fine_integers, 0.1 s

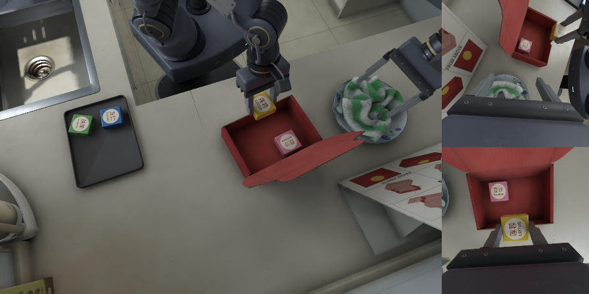R 449 -153 116, 21 -5 -98, -21 -98 1, 55. L 618 39 181, -15 -49 -86, -99 -1 17, 92. Base. Camera 659 -453 748, -27 22 -94, 63 78 0
44900,-15279,11605,30745,-3277,3412,5525,61845,3855,18102,19170,-18230,3256,9189,0,0,0

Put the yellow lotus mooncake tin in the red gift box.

48210,-12035,8824,30791,-3241,3529,5057,61838,3861,18108,19167,-18230,3239,9189,1,-5,-1
